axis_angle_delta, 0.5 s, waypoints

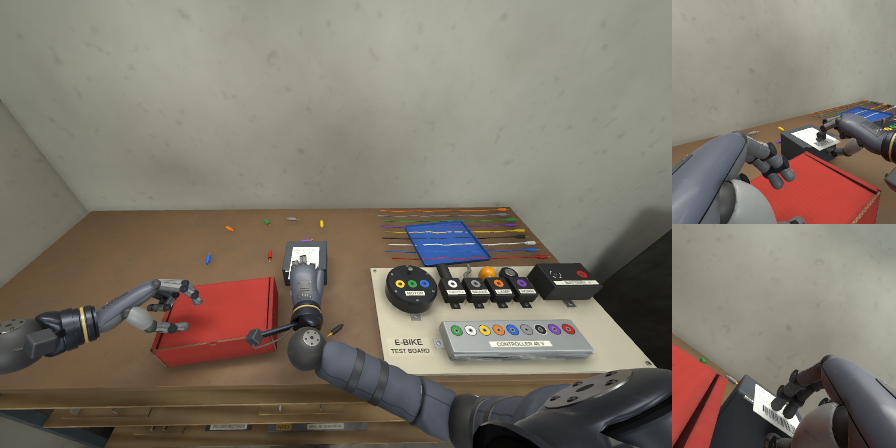R 558 -109 898, 71 -21 -67, 64 -19 74, 21, tips 15 29 125, 24 65 126, 6 65 125, -10 40 66, -21 39 59. L 500 138 961, -17 -68 -72, -76 55 -34, 34, tips 15 -22 124, 24 -71 125, 6 -72 125, -10 -41 66, -21 -39 60. Base. Head -22 40. Camera 129 -32 1428, 71 -29 -64, -38 -93 0

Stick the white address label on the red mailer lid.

right position: -0.1 0.0 0.0; gripper: 0.0; thumb: 0.0 1.0 0.0; index: 0.0 -0.9 0.0; middle: 0.0 -1.0 0.0; ring: 0.0 0.0 0.0; little: 0.0 0.0 0.0
left position: 2.7 2.4 0.9; rotation: 0.58 -0.39 -0.71 21.1; gripper: 3.5; thumb: 0.0 0.0 0.1; index: 0.0 0.0 0.0; middle: 0.0 0.0 0.0; ring: 0.0 0.0 -0.1; little: 0.0 0.0 0.0
base: 0.0 0.0 0.0
